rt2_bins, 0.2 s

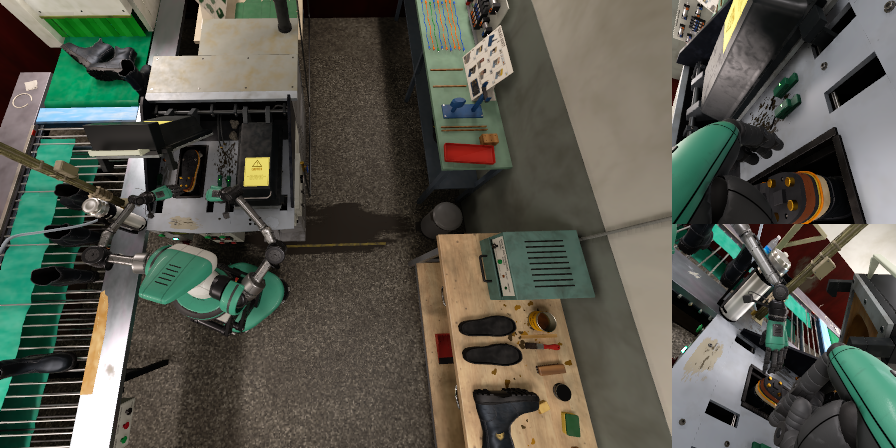R 451 69 1195, 7 26 -96, -26 94 23, 0, tips 21 44 80, 17 48 124, 6 44 74, -10 40 66, -22 39 60. L 436 496 923, 32 28 -90, -68 74 -1, 96, tips 16 13 123, 21 -106 124, 4 -107 125, -13 -107 121, -28 -103 103. Base. Camera 220 -643 2448, 26 9 -96, 36 -93 1

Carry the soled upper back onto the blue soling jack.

0 128 128 128 128 128 128 255 128 128 128 128 128 128 128 128 128 128 128 128 128 128 128 128 128 128 128 128 128 0 128 128 128 128 128 128 128 128 128 128 128 128 128 128 128 138 140 113
